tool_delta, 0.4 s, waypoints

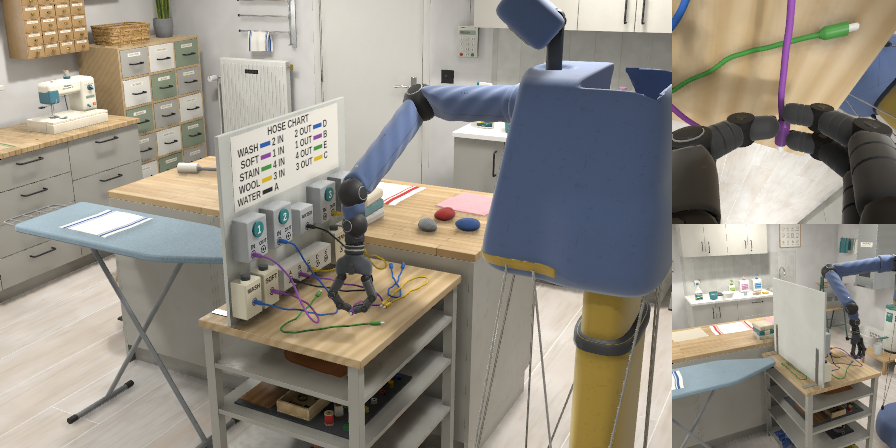R 27 1051 2298, -4 98 -18, 98 0 -22, 4, tips 0 -16 158, 15 7 161, -15 13 160. Base. Camera 1134, -1 32 95, 100 2 0

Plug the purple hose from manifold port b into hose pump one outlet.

R494487440511488545496t500503499i500496498m500497499 B500500500
